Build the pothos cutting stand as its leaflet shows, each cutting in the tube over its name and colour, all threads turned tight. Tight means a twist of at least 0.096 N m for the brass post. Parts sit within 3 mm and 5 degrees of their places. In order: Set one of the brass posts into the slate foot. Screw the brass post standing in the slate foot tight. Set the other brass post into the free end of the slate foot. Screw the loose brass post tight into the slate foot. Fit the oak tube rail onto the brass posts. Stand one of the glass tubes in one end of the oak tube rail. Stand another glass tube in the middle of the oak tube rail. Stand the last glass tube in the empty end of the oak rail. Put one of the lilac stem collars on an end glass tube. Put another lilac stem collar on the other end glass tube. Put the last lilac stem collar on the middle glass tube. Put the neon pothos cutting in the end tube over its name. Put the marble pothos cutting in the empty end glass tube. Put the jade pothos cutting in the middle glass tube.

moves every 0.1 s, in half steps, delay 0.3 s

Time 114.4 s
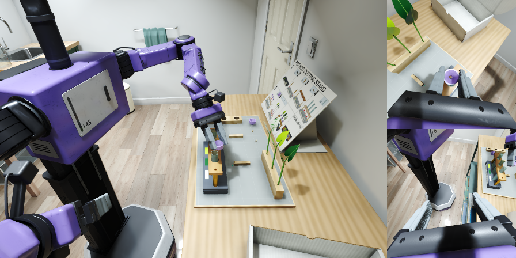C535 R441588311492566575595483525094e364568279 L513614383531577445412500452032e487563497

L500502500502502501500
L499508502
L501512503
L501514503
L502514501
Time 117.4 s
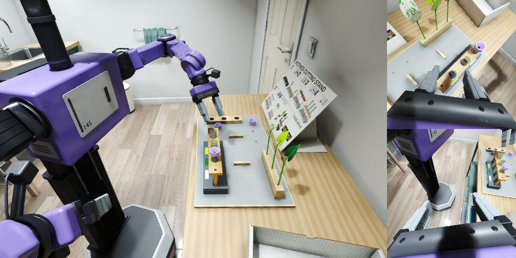C535 R441588311492566575595483525094e364569279 L514609425533581451418499443056e460566528

L519526622505488504500e420518532
L517546615505488504500e427512524
L514572601506488502500
L510592584506490502500
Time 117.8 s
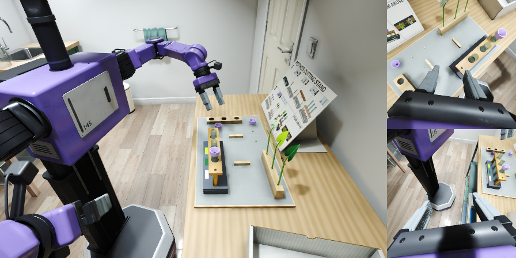C535 R441588311492566575595483525094e364569279 L518610447534583456421499438056e444570535

L507606568506492502500
L506610554505494504500
L505596541504494502500
L503572529
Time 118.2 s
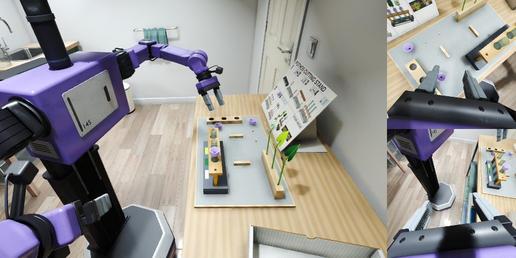C535 R441588311492566575595483525094e364568279 L520625463535585460425499434056e435572538

L501542518
hold
hold
hold
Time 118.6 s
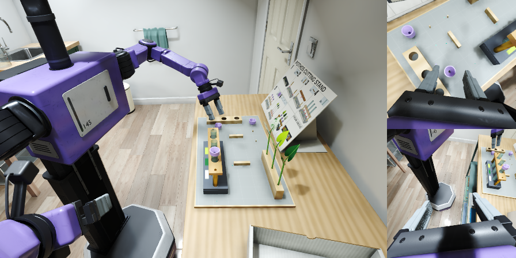C535 R441588311492566575595483525094e364568279 L521640470535586462427500432056e435572538

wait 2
L505516493
L510534487501498503500
L511548483
L513550484
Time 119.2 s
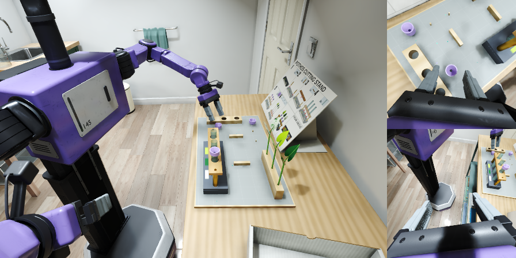C535 R441588311492566575595483525094e364568279 L521641470535586462427500432056e435572538

L509542489500500500500
L508530492
hold
L501506498
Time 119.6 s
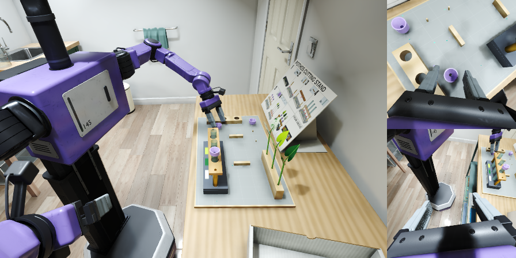C535 R441588311492566575595483525094e364568279 L523648467534586463428499431056e441572536

hold
hold
hold
L500498500500500500470
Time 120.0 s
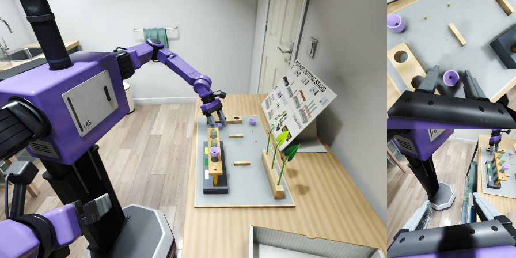C535 R441588311492566575595483525094e364568279 L524651466535586463428500431056e444572535

hold
L500500500
hold
hold
L500500500500500500492
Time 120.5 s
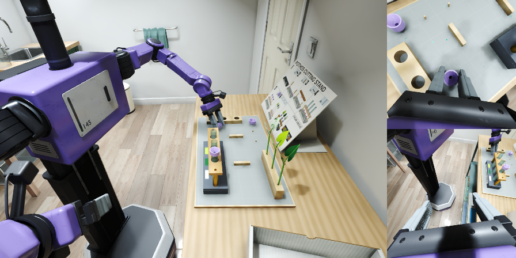C535 R441588311492566575595483525094e364568279 L523651466535586463427500431032e444572535

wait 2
L501478498
L499454493
L497426477
L493414460
L490404446
L489402437
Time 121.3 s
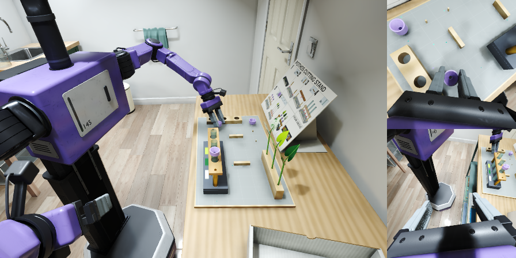C535 R441588311491566575595483525094e364568279 L523646466535586463428500431032e443572536

L489400433
L488402430
L486408423
L484420413
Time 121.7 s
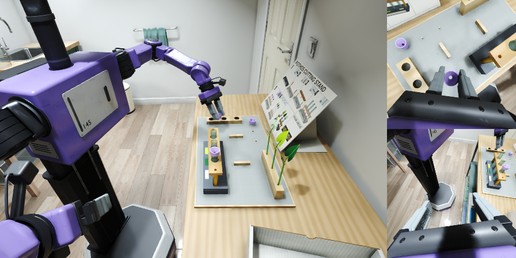C535 R441588311491566575595483525094e364568279 L521627455535586463428500431032e445571535

L482442402
L481466390e584476455
L480492386e585476446
L479512389e584486438
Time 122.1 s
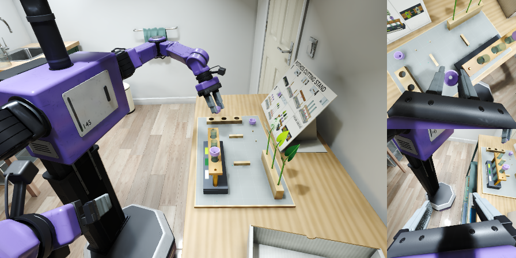C535 R441588311492566575595483525094e364568279 L519613442535586463428500431032e451568532

L484522409e569490444
L487526432e550492453
L494518463e526494474
Le510502491
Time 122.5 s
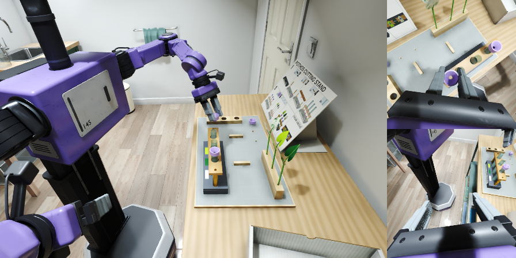C535 R441588311492566575595483525094e364568279 L515613420534587464428500431032e470563520

hold
hold
L499502502
L500502500
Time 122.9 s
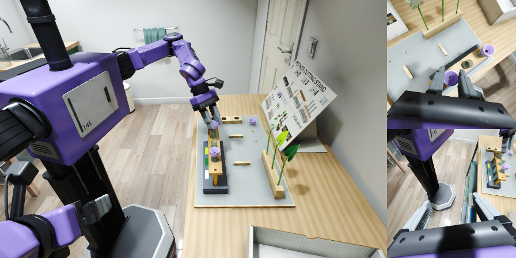C535 R441588311492566575595483525094e364569279 L514615415535586463428500431032e473563517

L499506502499500497500
L498510504
L498512504
L498514504
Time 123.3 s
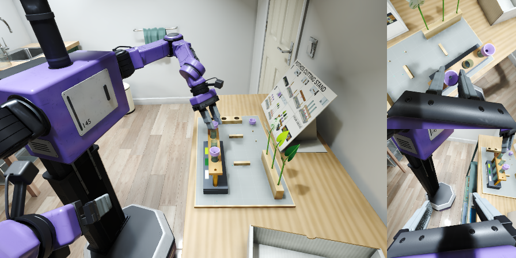C535 R441588311492566575595483525094e364568279 L514615415535586463427500431032e473563517

L501516503
L502516501
L502516501
L500514500
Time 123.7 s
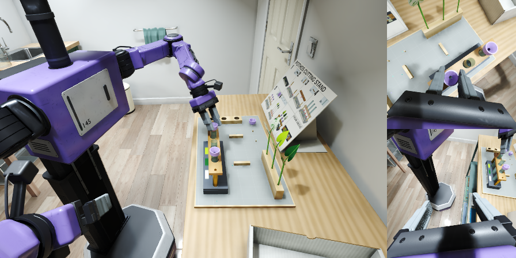C535 R441588311492566575595483525094e364568279 L514617416536586462428500431032e473564517

L497510501
hold
L500504500
hold
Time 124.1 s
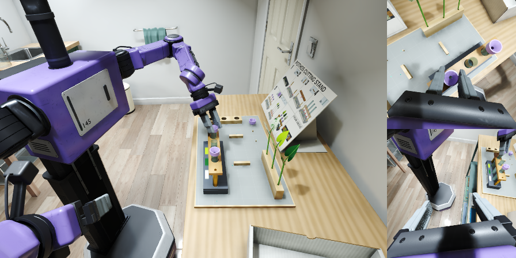C535 R441588311492566575595483525094e364568279 L514620416536586462428500431032e473565517

hold
hold
L503504499
hold
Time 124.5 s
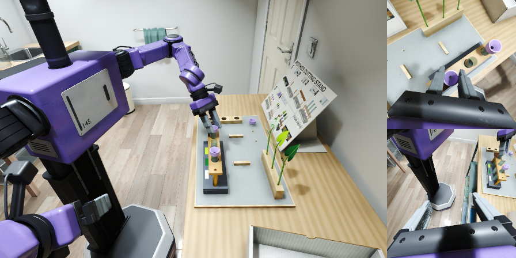C535 R441588311492566575595483525094e364568279 L514620416536585462428500431032e473565517

hold
hold
L501504498
L502504496
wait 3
L501504498500500500515
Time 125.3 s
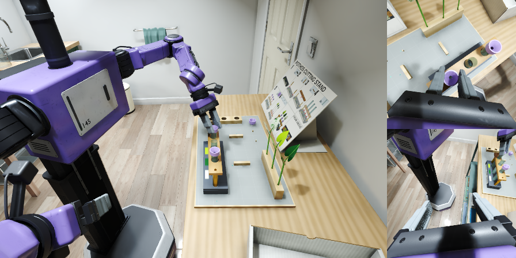C535 R441588311492566575595483525094e364568279 L514620416536586462427500431032e473565517

hold
hold
hold
L499496502
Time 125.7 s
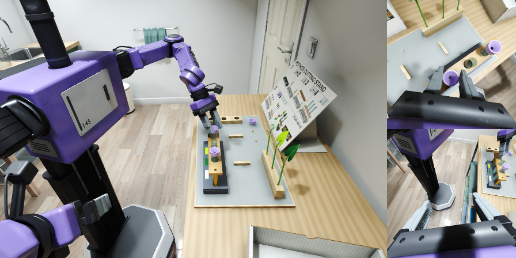C535 R441588311492566575595483525094e364568279 L514621415536586463427500431047e473565517

L492478508
L491456516
L499442530500496500500
L516442546500490500509
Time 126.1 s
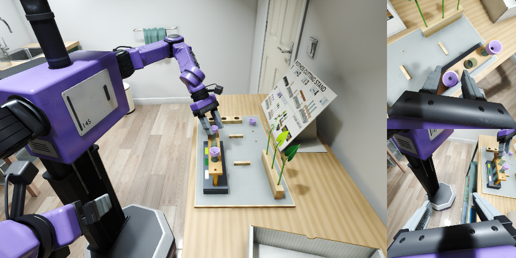C535 R441588311492566575595483525094e364568279 L514620415536586463427500431047e473565517

L543460568500480500500
L569480585499472497500
L586494596499466497500
L591500598499464497500
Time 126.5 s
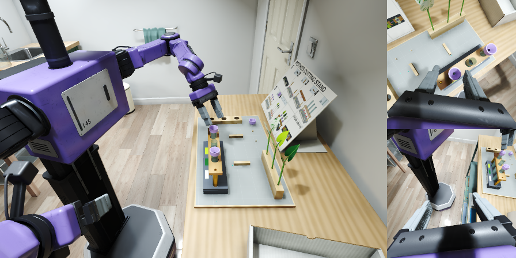C535 R441588311492566575595483525094e364568279 L516610423538585464431500427056e468563522

L591500600499464497500
L591500598500464496500
L591500600500464496500
L591504598500464496500
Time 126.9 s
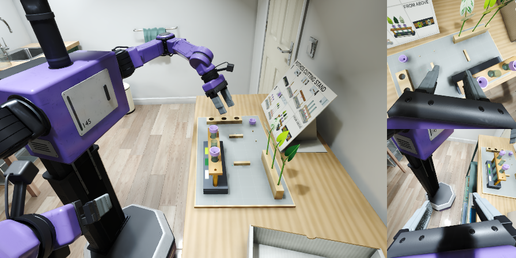C535 R441588311492566575595483525094e364568279 L530609438545585471446500416056e463564526

L588520597499464497500
L581540592499464497500
L569568578499466497500
L558590565502470496500
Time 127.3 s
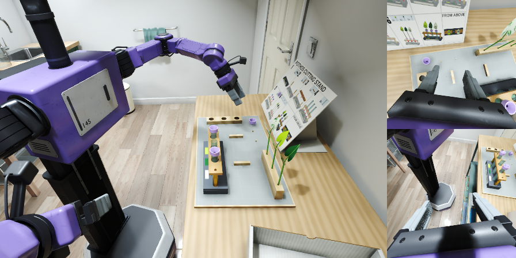C535 R441588311492566575595483525094e364568279 L546610456552583481466500406056e461564527

L544610551502474496500
Re498500499 L533614540502478496500e522526483
L523602529499482497500
L516580520499486497500
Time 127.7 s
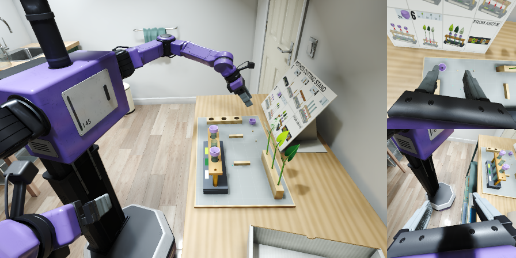C535 R441588311492566575595483525094e364568279 L560625470556583493487501401056e464566525

L509546510
hold
L500504500500500500500
hold
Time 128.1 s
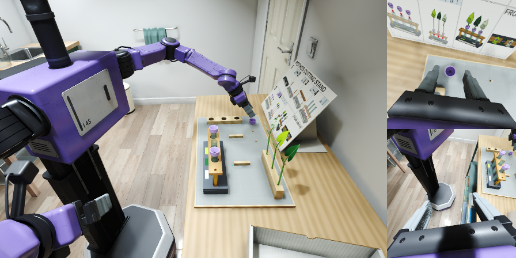C535 R441588311492566575595483525094e364568279 L563640475557582498497500400056e467570523

hold
L505516498
L512534496
L517548496
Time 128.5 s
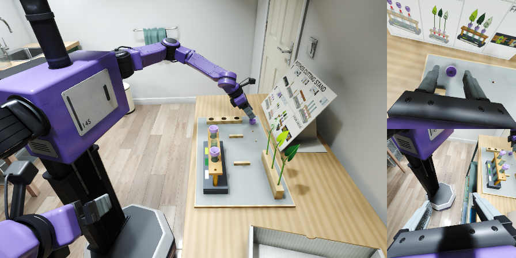C535 R441588311492566575595483525094e364568279 L563640475557582498497500400056e467570523

L519548497
L514538497
L511528500500498500500
hold
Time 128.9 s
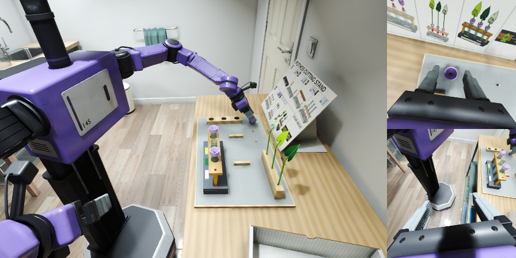C535 R441588311492566575595483525094e364568279 L566647474557582498497500400056e470572520

L502506501
hold
L500500500500500500470
hold
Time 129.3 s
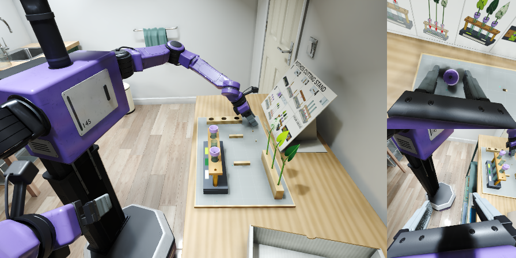C535 R441588311492566575595483525094e364568279 L567651474557582499498500400056e472573518

hold
hold
hold
hold
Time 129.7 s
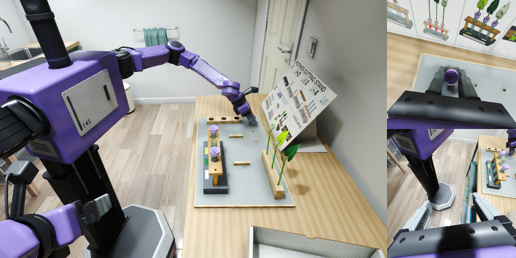C535 R441588311492566575595483525094e364568279 L567651474557582499498500400033e472573518

L497478497500502500490
L493454491
L481432473500504500500
L467424454500504500500
L455422436500506500500
L450420427500508500500
L447422424500508500500
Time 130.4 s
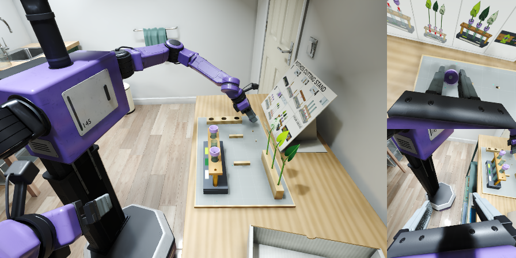C535 R441588311491566575595483525094e364568279 L565643472557582498496500400033e470570520

L446422421499508502500
L443422422499508502500
L445424419499510502500
L441432417500510500500e514486486
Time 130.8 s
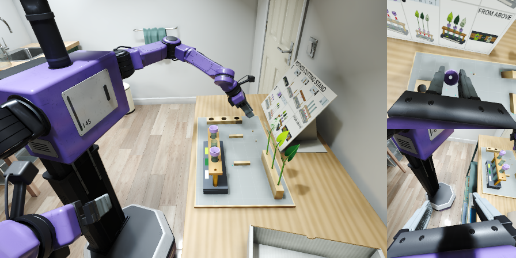C535 R441588311491566575595483525094e364568279 L556629459557582495491500400033e468566521

L437442411500510500500
L432456407500508500500
L432466403500508500500
L431482400499508502500
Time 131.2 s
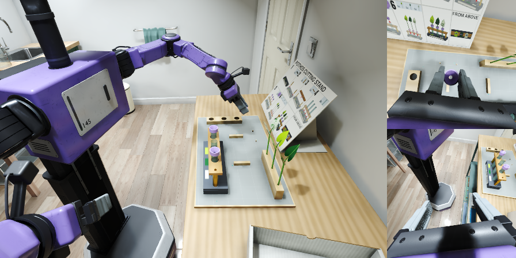C535 R441588311491566575595483525094e364568279 L546616445557582492486500401033e470563519

L431492400500510500500
L428502401500510500500
L428508401500510500500
L430514402499510502500e545496428
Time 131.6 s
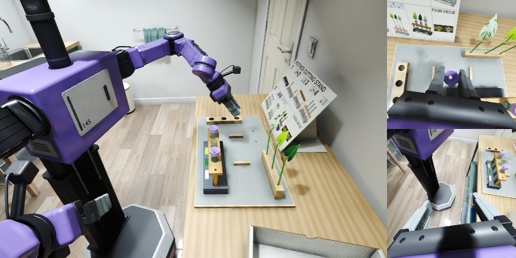C535 R441588311491566575595483525094e364568279 L535610430557582489482500402033e475560514

L433520405499510502500e543500423
L444522421500508500500e535504437
L457520441500506500500
L474512468
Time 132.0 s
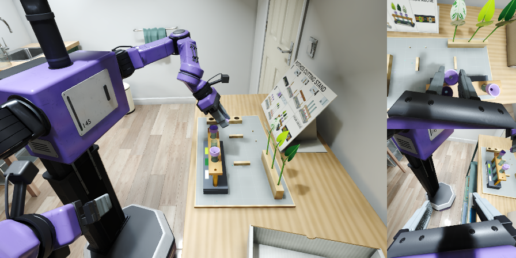C535 R441588311492566575595483525094e364568279 L521612410555582486475500403033e485558499

hold
hold
hold
L500500500
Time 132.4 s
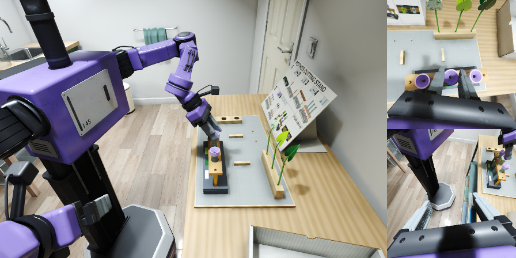C535 R441588311491566575595483525094e364568279 L514615400555582484472500404033e488558492

hold
L499504502498502499500
L500508504
L500512504
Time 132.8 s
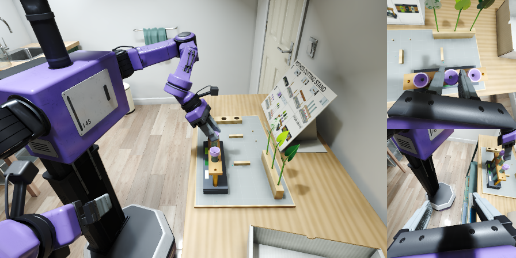C535 R441588311492566575595483525094e364568279 L514615400555582484472500404033e488558492

L501514503
L500516500
L502516501
L500516500
